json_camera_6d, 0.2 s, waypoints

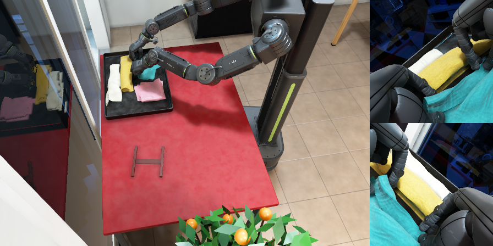R -267 -346 1658, -6 74 66, -92 22 -33, 4, tips 14 30 104, 20 45 106, 6 48 106, -9 35 51, -18 34 46. L -247 -270 1601, -10 43 90, 99 10 6, 7, tips 14 -29 104, 20 -50 106, 4 -49 104, -8 -34 50, -18 -34 46. Base. Camera 1161, 1 -59 -81
{"right": {"position": [-0.267, -0.346, 1.658], "rotation": [0.387, 0.631, -0.673, -0.920, 0.218, -0.325], "gripper": 0.004, "thumb": [0.014, 0.030, 0.104], "index": [0.020, 0.045, 0.106], "middle": [0.006, 0.048, 0.106], "ring": [-0.009, 0.035, 0.051], "little": [-0.018, 0.034, 0.046]}, "left": {"position": [-0.247, -0.270, 1.601], "rotation": [0.061, -0.896, 0.440, 0.993, 0.099, 0.062], "gripper": 0.007, "thumb": [0.014, -0.029, 0.104], "index": [0.020, -0.050, 0.106], "middle": [0.004, -0.049, 0.104], "ring": [-0.008, -0.034, 0.050], "little": [-0.018, -0.034, 0.046]}, "base": [0.000, 0.000, 0.000]}

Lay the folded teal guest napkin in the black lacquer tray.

{"right": {"position": [-0.268, -0.346, 1.656], "rotation": [0.392, 0.630, -0.670, -0.916, 0.202, -0.346], "gripper": 0.026, "thumb": [0.013, 0.020, 0.104], "index": [0.020, 0.060, 0.105], "middle": [0.005, 0.059, 0.105], "ring": [-0.009, 0.033, 0.054], "little": [-0.017, 0.033, 0.050]}, "left": {"position": [-0.251, -0.270, 1.601], "rotation": [0.063, -0.896, 0.441, 0.993, 0.100, 0.062], "gripper": 0.029, "thumb": [0.013, -0.018, 0.104], "index": [0.020, -0.061, 0.105], "middle": [0.006, -0.060, 0.105], "ring": [-0.008, -0.034, 0.053], "little": [-0.018, -0.033, 0.049]}, "base": [0.000, 0.000, 0.000]}
